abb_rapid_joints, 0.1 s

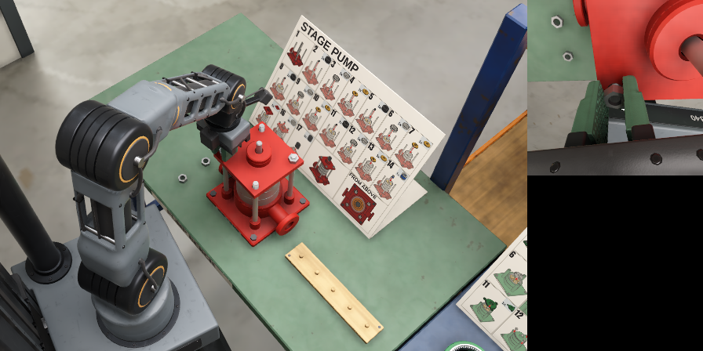R joints -33 2 127 0 50 -167, 341 185 201, 1 1 -100, 34 -94 -1, 18. Torso joints 498. Base. Camera 45 -479 1254, 27 46 -85, 88 -48 2
MoveAbsJ [-33.3,2.4,126.5,0.2,50.3,-166.9], vmax, fine, tool0;
g_MoveTo 18.1;
Set_torso [497.7];
Set_base [0.0,0.0,0.0];

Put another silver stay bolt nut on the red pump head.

MoveAbsJ [-33.3,2.6,126.8,0.2,49.9,-166.8], vmax, fine, tool0;
g_MoveTo 0.0;
